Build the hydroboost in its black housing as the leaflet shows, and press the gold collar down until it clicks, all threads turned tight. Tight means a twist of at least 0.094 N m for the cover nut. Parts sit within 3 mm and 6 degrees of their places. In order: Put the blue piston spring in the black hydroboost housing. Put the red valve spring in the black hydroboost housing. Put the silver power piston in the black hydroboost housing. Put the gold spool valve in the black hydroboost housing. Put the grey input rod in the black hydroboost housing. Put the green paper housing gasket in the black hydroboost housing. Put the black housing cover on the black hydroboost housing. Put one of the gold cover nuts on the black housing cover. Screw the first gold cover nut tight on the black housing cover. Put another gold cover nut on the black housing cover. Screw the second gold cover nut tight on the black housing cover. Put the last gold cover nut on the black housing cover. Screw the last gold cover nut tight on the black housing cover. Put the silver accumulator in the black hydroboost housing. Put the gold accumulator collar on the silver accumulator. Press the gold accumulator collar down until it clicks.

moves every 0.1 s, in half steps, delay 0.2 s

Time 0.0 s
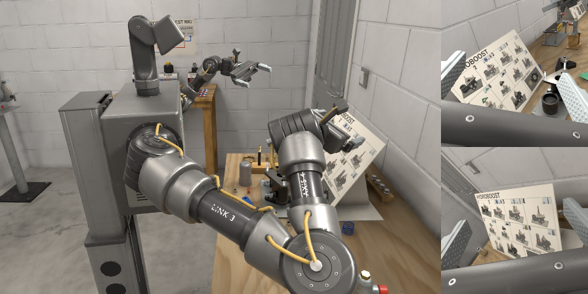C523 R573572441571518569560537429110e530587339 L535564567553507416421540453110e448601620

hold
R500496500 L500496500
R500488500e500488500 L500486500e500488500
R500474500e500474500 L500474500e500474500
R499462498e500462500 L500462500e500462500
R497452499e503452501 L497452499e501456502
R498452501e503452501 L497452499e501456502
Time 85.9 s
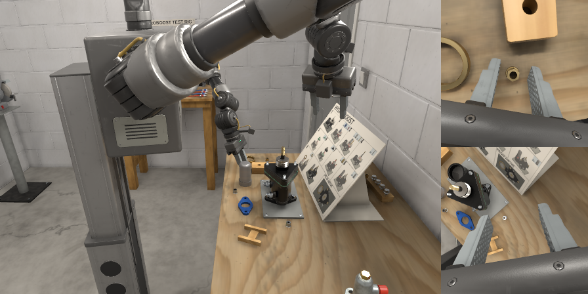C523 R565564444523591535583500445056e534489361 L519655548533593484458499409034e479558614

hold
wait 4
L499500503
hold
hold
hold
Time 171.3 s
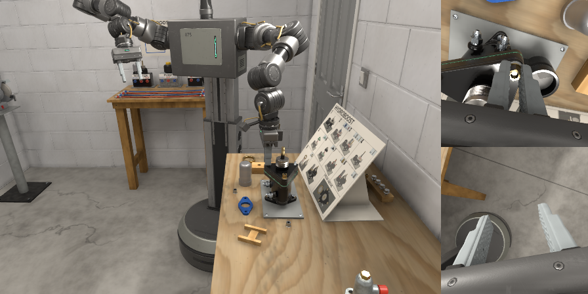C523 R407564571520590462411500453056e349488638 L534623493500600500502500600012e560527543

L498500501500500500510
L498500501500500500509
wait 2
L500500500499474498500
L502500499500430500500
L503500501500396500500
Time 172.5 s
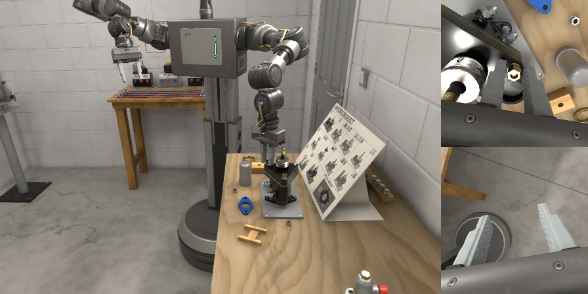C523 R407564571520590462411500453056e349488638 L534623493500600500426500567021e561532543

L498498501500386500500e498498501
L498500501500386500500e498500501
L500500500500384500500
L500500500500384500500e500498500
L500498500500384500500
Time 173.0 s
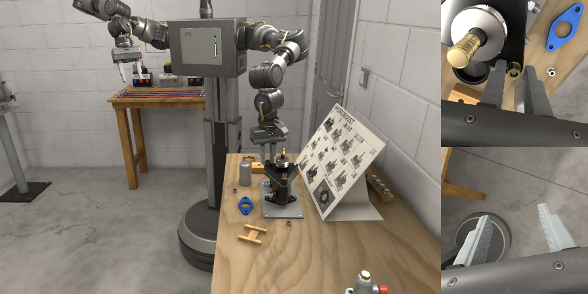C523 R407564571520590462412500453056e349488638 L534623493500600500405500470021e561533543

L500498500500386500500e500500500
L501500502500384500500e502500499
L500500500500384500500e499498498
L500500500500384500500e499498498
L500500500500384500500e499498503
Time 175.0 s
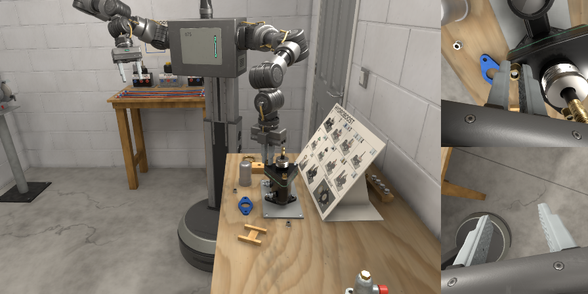C523 R407564571520590462412500453056e349488638 L534623493500600500573500431012e561533543

L498500501500616500500
L498500501500616500500e496492500
L498500501500616500500e500500500
L498500501499614498500
L498500501499616498500e500500500
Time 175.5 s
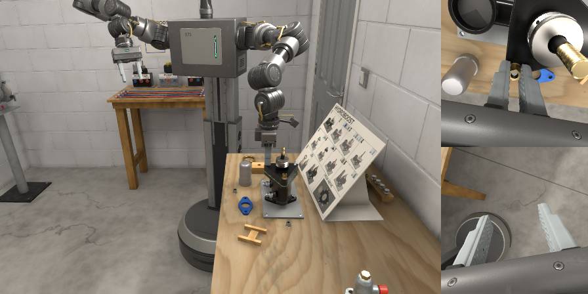C523 R407564571520590462411500453056e349488638 L534623493500600500477500403012e560528543

L498500501500616500500e500504500
L498500501500616500500
L498500501500616500500e500500500
L498500501502616499500e501506497
L498500501502616499500e501508497
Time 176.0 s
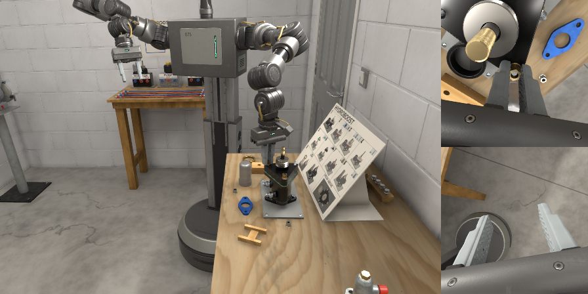C523 R407564571520590462411500453056e349488638 L534623493500600500404500471012e560527543

L498500501500616500500
L498500501500616500500e500500500
L498500501500616500500e498502501
L498500501500614500500
L498500501500614500500e500500500
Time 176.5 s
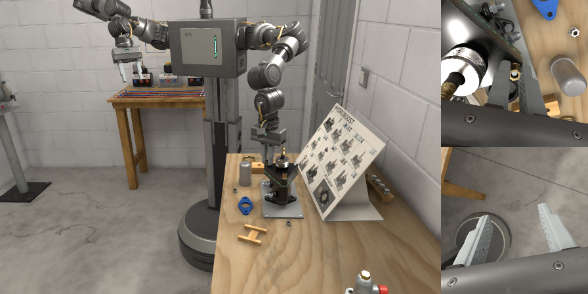C523 R407564571520590462412500453056e349488638 L534623493500600500428500569012e560528543

L498500501500590500500
L498500501500546500500
hold
hold
L498500501500500500510
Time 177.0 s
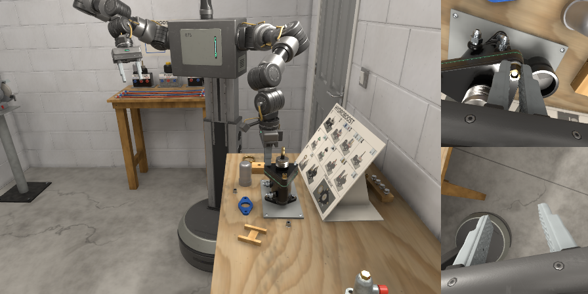C523 R407564571520590462411500453056e349488639 L534623493500600500501500600012e560527543

L498500501500500500509
hold
hold
L500500500500490500500
L502500499500452500500
L503500501500412500500
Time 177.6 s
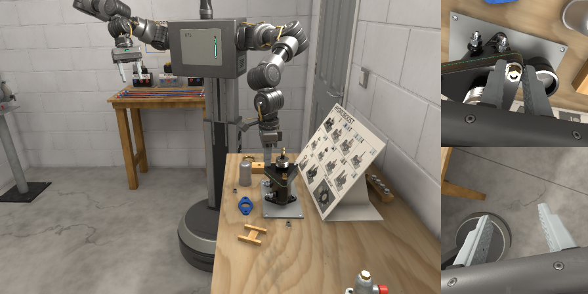C523 R407564571520590462411500453056e349488639 L534623493500600500502500600021e560527543

L503500501500388500500
L500500500500384500500
L500500500500384500500
L498500501500384500500e501512502
L500498500500384500500
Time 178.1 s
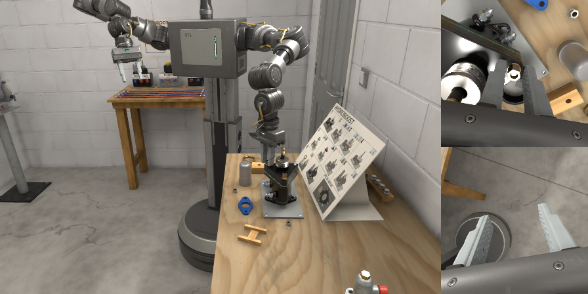C523 R407564571520590462411500453056e349488639 L534623493500600500434500575021e561531543

L500500500500386500500e498500496
L501500502500386500500
L498498501500384500500e499498498
L500500500500382500500e497494499
L500500500500384500500
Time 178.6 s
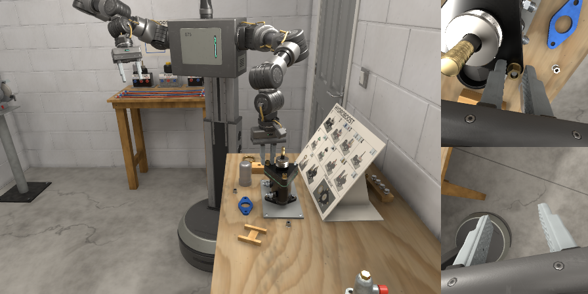C523 R407564571520590462412500453056e349488638 L534623493500600500402500481021e561533543

L500498500500386500500e500502500
L501500502500386500500e501498502
L500500500500384500500e498496501
L500500500500384500500e497496499
L498498501500384500500
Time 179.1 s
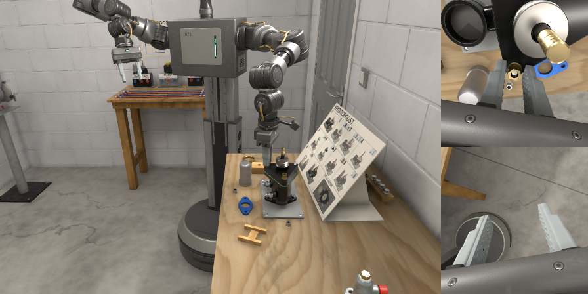C523 R407564571520590462412500453056e349488638 L534623493500600500468500405021e561533543

L498500501500384500500e499502498
L501502502500386500500e501498497
L500500500500392500500
L500498500500430500500e500500500
L501500502500472500500
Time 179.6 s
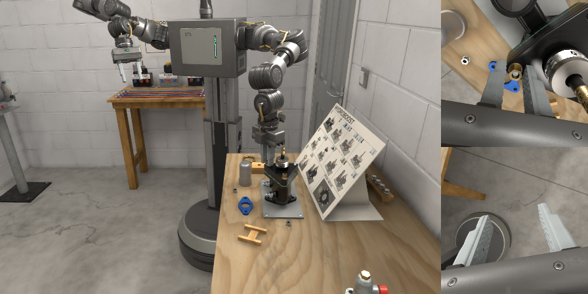C523 R407564571520590462412500453056e349488638 L534623493500600500566500425021e561533543

hold
L500498500500500500479
L500500500500502500500
L500500500
hold
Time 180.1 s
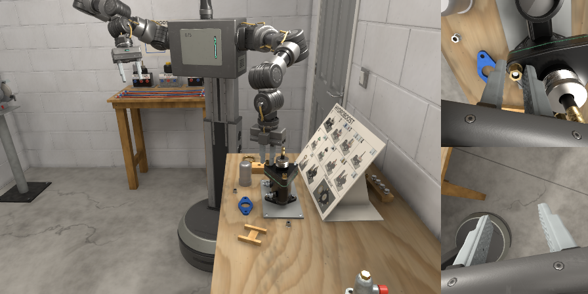C523 R407564571520590462411500453056e349488639 L534623493500600500586500449021e561533543

L498500501500508500500
L498500501500546500500
L498500501500588500500
L498500501500612500500
L498500501500616500500
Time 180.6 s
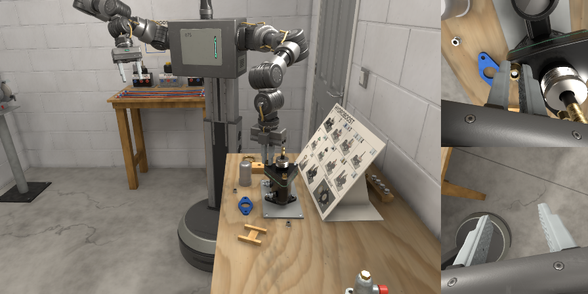C523 R407564571520590462412500453056e349488639 L534623493500600500579500438012e561533543

L498500501500616500500e493476499
L498500501500614500500
L498500501500616500500e496490500
L498500501500616500500e498500501
L498500501500616500500e498502501
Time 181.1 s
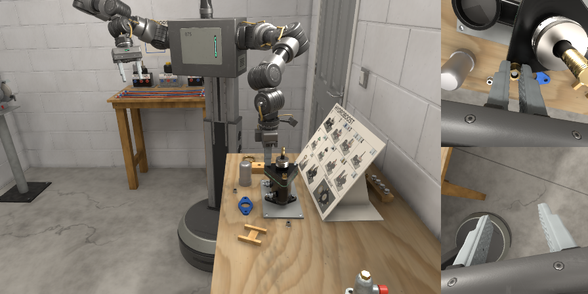C523 R407564571520590462412500453056e349487638 L534623493500600500487500401012e560528543

L498500501499616498500e498508501
L498500501499614498500
L498500501500616500500e498502501
L498500501500616500500
L498500501500614500500e498498501
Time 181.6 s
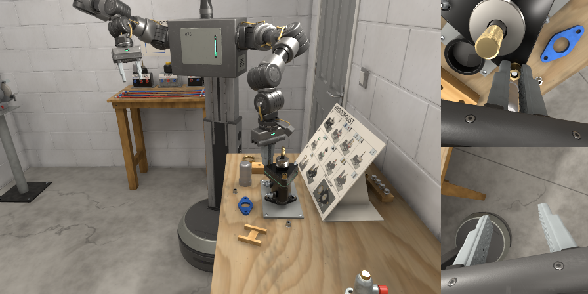C523 R407564571520590462411500453056e349487638 L534623493500600500408500461012e560528543

L498500501500616500500e498502501
L498500501502616499500e501506497
L498500501502616499500
L498500501500616500500e498502501
L498500501500614500500e503504501
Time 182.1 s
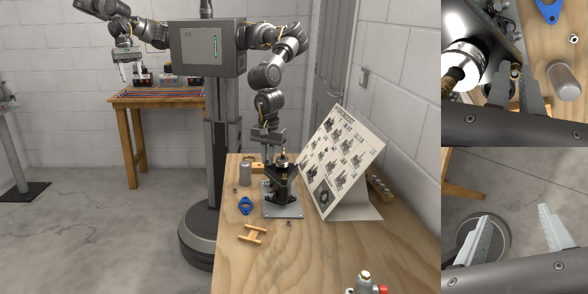C523 R407564571520590462411500453056e349488638 L534623493500600500420500561012e560528543

L498500501500606500500
L498500501500570500500
L498500501500532500500
hold
hold
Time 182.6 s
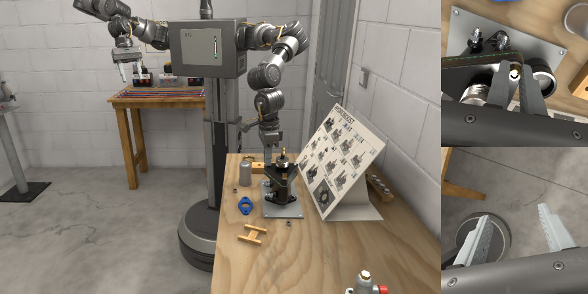C523 R407564571520590462411500453056e349488639 L534623493500600500498500600013e560527543

L500500500500502500510
L500500500500500500509
hold
hold
hold
L501500502
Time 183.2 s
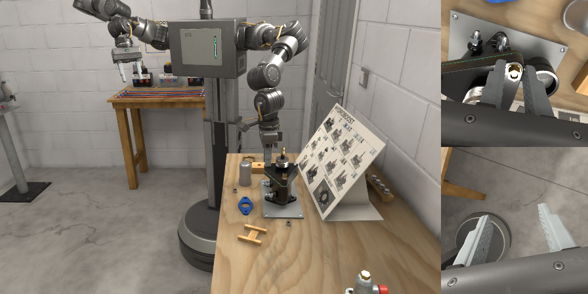C523 R407564571520590462411500453056e349488639 L534623493500600500501500600022e559527543

hold
hold
hold
L499476503498500501500
L501452506496498504500
L502438517489490514500
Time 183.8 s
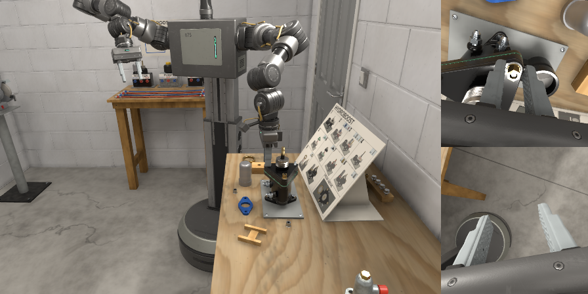C523 R407564571520590462411500453056e349488639 L534623493500600500501500600022e560527543

L503438528484484521500
L503436532479482526500
L505436533478482527500
L509438531479480529500
L515438530480480528500
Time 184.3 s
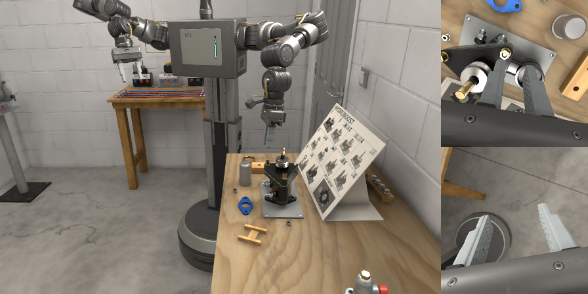C523 R407564571520590462412500453056e349488639 L534607499485598486489513599022e580519551

L528440529479482526500
L544442525479482526500
L559446524486478525500
L569450521493472521504
L579454519496470518500
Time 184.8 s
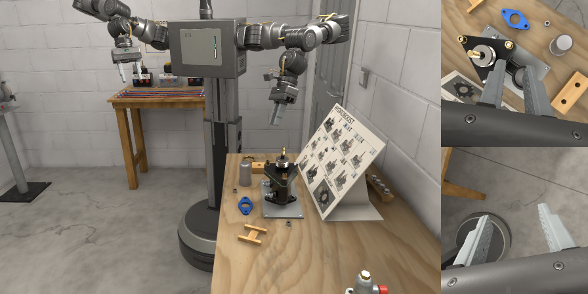C523 R407564571520590462412500453056e349488639 L542591506466587464467525591022e608522570

L586458515500468518506
L593460516502466517500
L601462514502466517500
L608464515499468516500
L608468515499468516504
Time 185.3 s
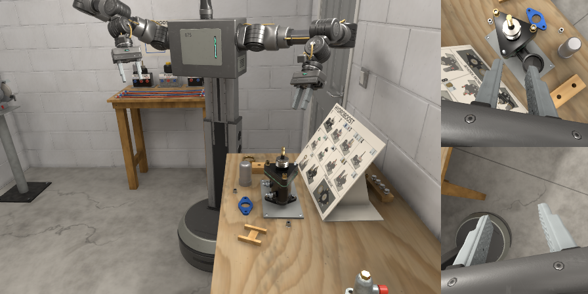C523 R407564571520590462412500453056e349488639 L564579510464580452439519577028e623530591

L606470516501466515500
L601474519502466517500
L594480522502466517500
L591488526501466515500e514508558
L594494536505466511500e513492561
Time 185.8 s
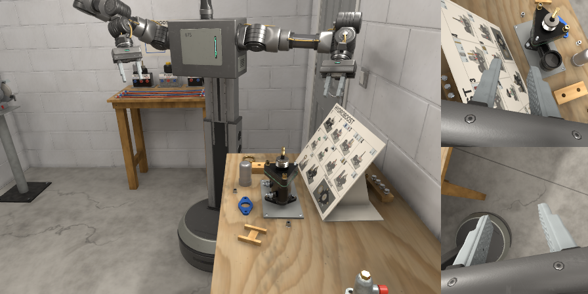C523 R407564571520590462412500453056e349488639 L593572514468575442417506555032e630539607

L596502548511466508503e512480559
L585514558514466506500e510476560
L574524563514464506500e507468572
L561534563513464504500e505466569
L553542565513464504500e505478563
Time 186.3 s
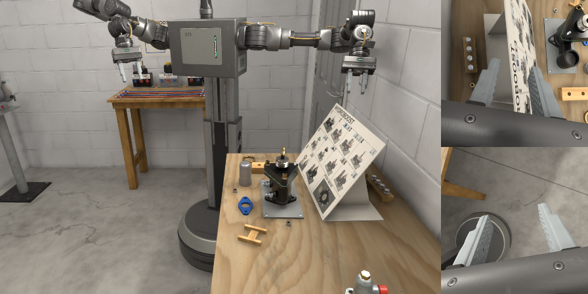C523 R407564571520590462412500453056e349488638 L617572525480577440404495526035e633537623

L545550558513470504500
L542562553516476501500
L539578546519490493500
L531592540522502487500
L523582529518508487500e502504490
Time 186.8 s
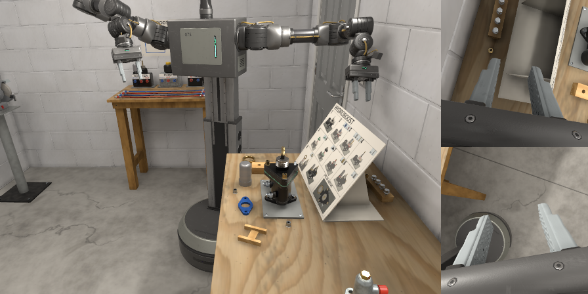C523 R407564571520590462412500453056e349488638 L630586540493585447400491499035e634532637

L513562518513506489500
L506532508506504495500
L502510504504502498500
hold
hold
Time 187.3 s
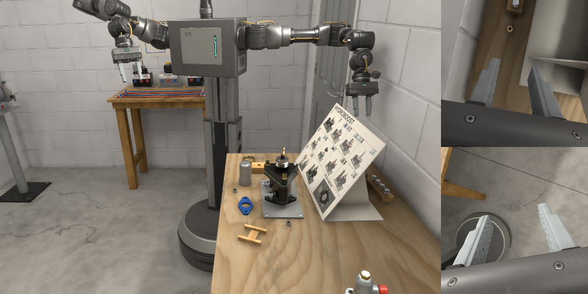C523 R407564571520590462412500453056e349488638 L635602546499591458400500503035e634532636

L498522487504504498497
L501548475506508499500
L502566463509510500500
L503574461511510499500
L503578461511512499500e493508419
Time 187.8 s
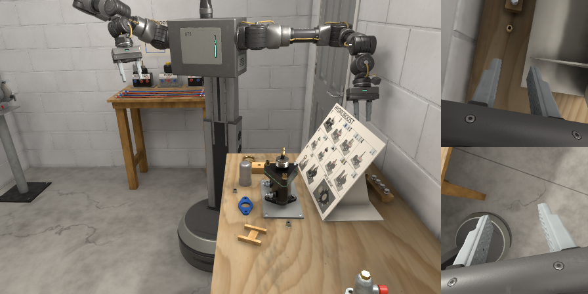C523 R407564571520590462411500453056e349488638 L635608543498592461400500507032e634532631

L503576461511512499500e486512415
L503568465510510497500e484510419
L503560470510510497497e479508423
L504556471510510497497
L504556469510512497500
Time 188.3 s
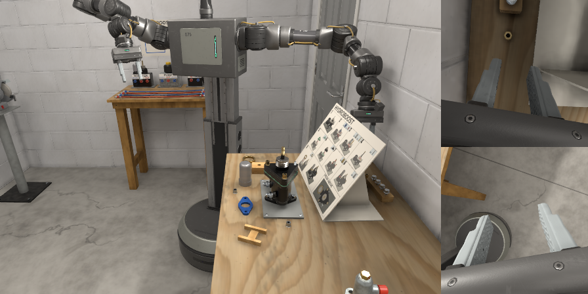C523 R407564571520590462411500453056e349488638 L635628532495596471401500517032e631534610

L505558470512512496500
L506556472510510497500
L505552475508510498500
L504542480508508498500
L501524488
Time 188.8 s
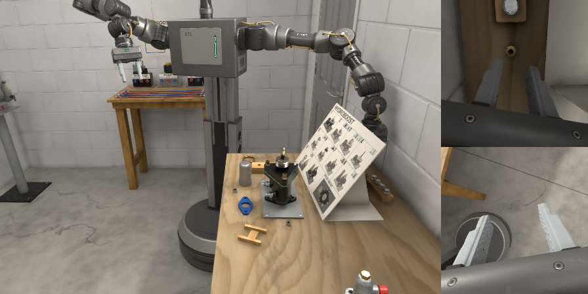C523 R407564571520590462411500453056e349488638 L636643525495598480404500527029e622538589

hold
hold
hold
hold
hold
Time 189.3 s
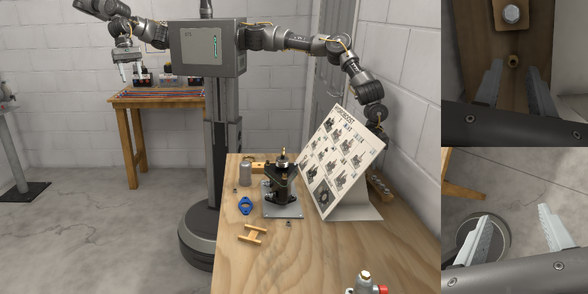C523 R407564571520590462412500453056e349488638 L637647522495598483404500529029e617542581

L501516497500502500500
L501530497
L501534497
L501526497
L499522498
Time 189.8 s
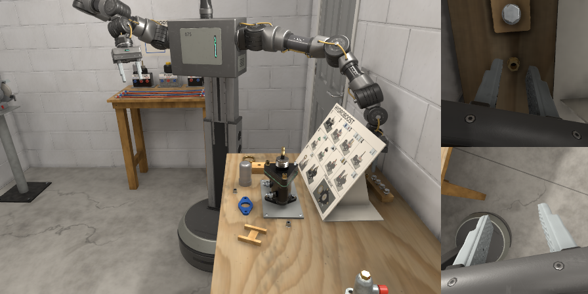C523 R407564571520590462411500453056e349488638 L637651522495598484405500530029e615544580

L499518498
L497512499
hold
hold
L501500502500500500471
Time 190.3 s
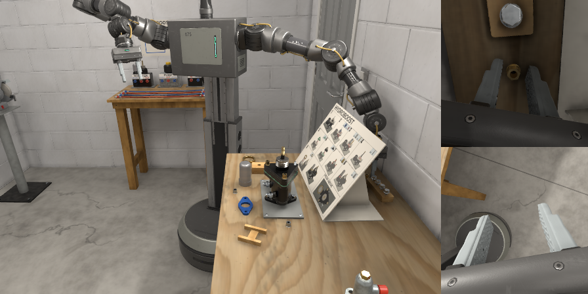C523 R407564571520590462411500453056e349488638 L636656521495598483405500530029e613548577

hold
hold
L500498500
hold
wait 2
L500478500
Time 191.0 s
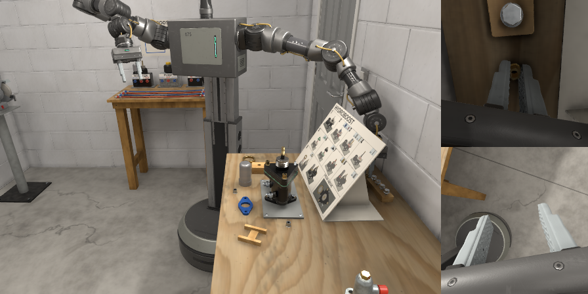C523 R407564571520590462411500453056e349488638 L637656522495598483405500530012e613548577

L498454501
L496432504496496500500
L494416510492492502500
L493400513488488504500
L491390513487484504500
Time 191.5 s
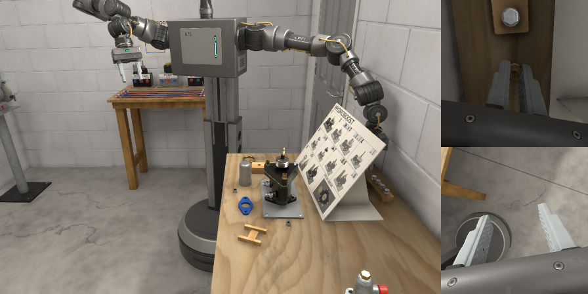C523 R407564570520590462412500453056e349488638 L636646522495598481404501528012e617542581

L489384510486484503500
L489384505486484503500
L487384496484488504500
L484384486480492505500
L479386477478496505500
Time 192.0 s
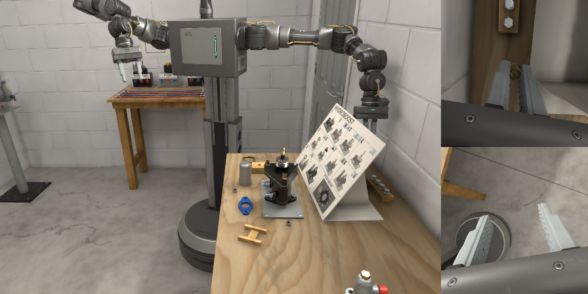C523 R407564571520590462412500453056e349488638 L634616524496595468401501515012e629534604

L475386468475498504500
L461394459472500503500
L445404454472500503500e501504506
L422430456481504503500e496506487
L402460462492508502500
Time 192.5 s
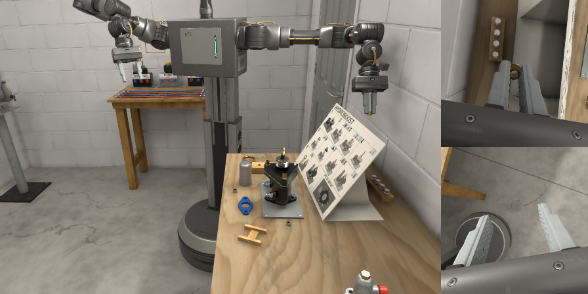C523 R407564571520590462411500453056e349488638 L626587517494585448401500512012e632533613

L390492468502510499500
L388514473510510497500
L387528476513508498500
L391536479513508498500
L394544477513510498500
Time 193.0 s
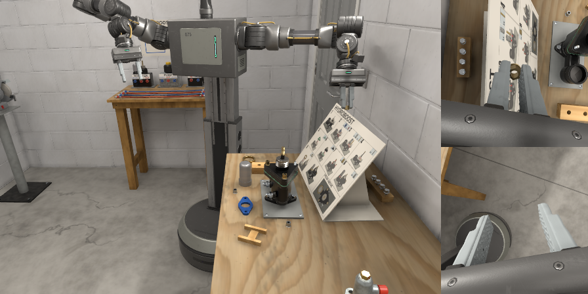C523 R407564571519590462411500453056e349488638 L600582509491584447402501519012e629532604

L400552474515510499500
L408562468521510496500
Re502500499 L419570463526508494500e427494395
L427580458530508492500e411496390
L440578456529508490500
